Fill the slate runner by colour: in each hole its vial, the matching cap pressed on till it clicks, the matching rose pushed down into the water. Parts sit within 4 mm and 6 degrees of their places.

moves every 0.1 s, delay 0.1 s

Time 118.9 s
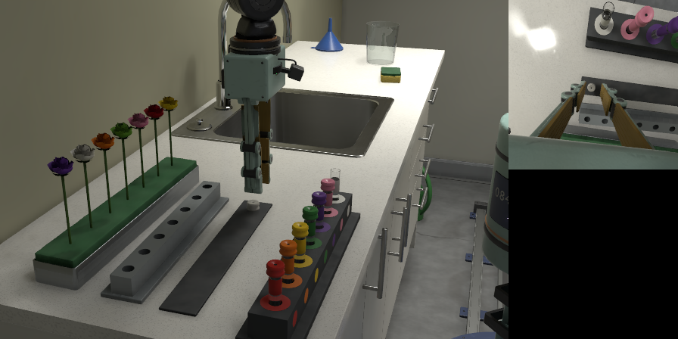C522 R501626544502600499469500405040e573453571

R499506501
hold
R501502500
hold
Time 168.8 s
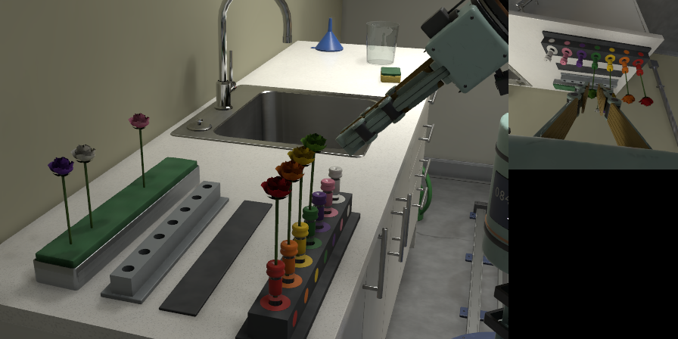C522 R537581482433571523467500406022e633437535

R448489496
R443499495
R442505495
R443506495500500502500
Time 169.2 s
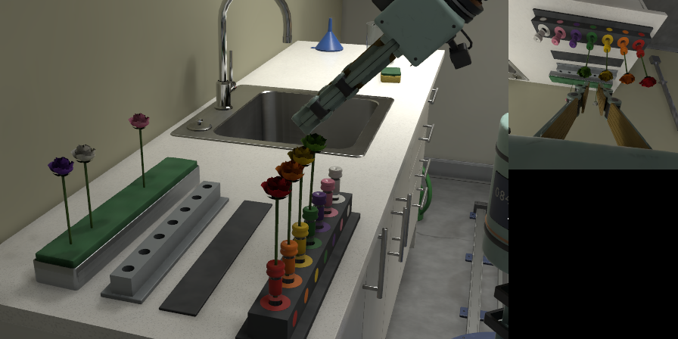C522 R518575480435572524466501406022e624439536

R442507495
R442506495
R442506495
R442508496499499503500
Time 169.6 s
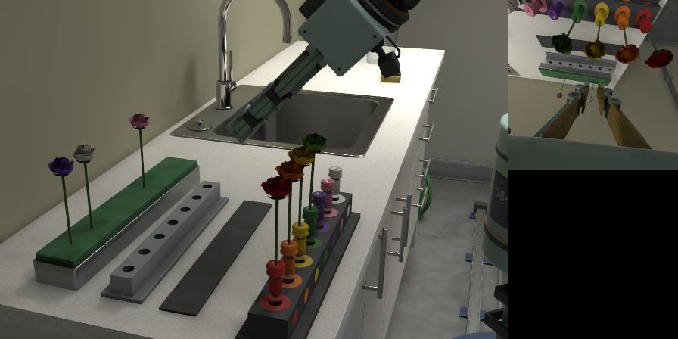C522 R495578478436572525465502406022e610447531

R443512497
R444516500
R446520502
R448525505499499502500
